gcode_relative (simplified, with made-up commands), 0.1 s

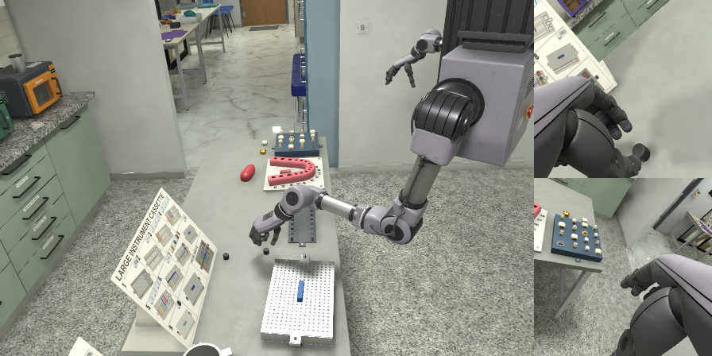R 488 -630 332, 0 0 -100, 100 0 0, 96, tips 15 -12 123, 26 105 124, 5 106 125, -16 106 122, -40 102 103. L 532 304 52, 5 3 -100, -86 -50 -6, 29, tips 15 -25 124, 22 -69 126, 5 -69 125, -11 -40 66, -27 -37 60. Base. Camera -224 1136 946, 57 -65 -50, -78 -62 -8

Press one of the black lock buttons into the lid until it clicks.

T2 G91 G1 X0.3 Y-0.3 Z-11.0 A0.0 B0.0 C0.0 S28.8
